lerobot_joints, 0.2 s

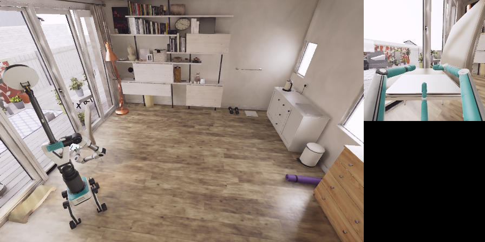R joints 16 34 -58 95 -92 -63 -120, 588 -119 615, 99 -3 11, 2 -87 -49, 55, tips 0 -34 199, 29 17 199, -30 17 199. Torso joints 150. Base. Camera -1799 -330 2214, 68 -49 -54, -59 -81 0
{"j1.pos": 15.8, "j2.pos": 34.0, "j3.pos": -58.3, "j4.pos": 95.5, "j5.pos": -92.4, "j6.pos": -63.5, "j7.pos": -120.1, "grip.pos": 32, "thumb_x.pos": 0.0, "thumb_y.pos": -34.3, "thumb_z.pos": 199.3, "index_x.pos": 29.2, "index_y.pos": 16.7, "index_z.pos": 199.3, "middle_x.pos": -29.9, "middle_y.pos": 17.0, "middle_z.pos": 199.2, "t1.pos": 149.6, "forward.pos": 0.0, "left.pos": 0.0, "turn_left.pos": 0.0}

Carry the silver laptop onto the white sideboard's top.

{"j1.pos": 18.2, "j2.pos": 30.1, "j3.pos": -60.1, "j4.pos": 81.9, "j5.pos": -99.3, "j6.pos": -66.5, "j7.pos": -109.0, "grip.pos": 32, "thumb_x.pos": 0.0, "thumb_y.pos": -34.1, "thumb_z.pos": 199.0, "index_x.pos": 29.5, "index_y.pos": 16.8, "index_z.pos": 199.4, "middle_x.pos": -30.2, "middle_y.pos": 17.1, "middle_z.pos": 199.3, "t1.pos": 149.6, "forward.pos": 0.0, "left.pos": 0.0, "turn_left.pos": 0.0}
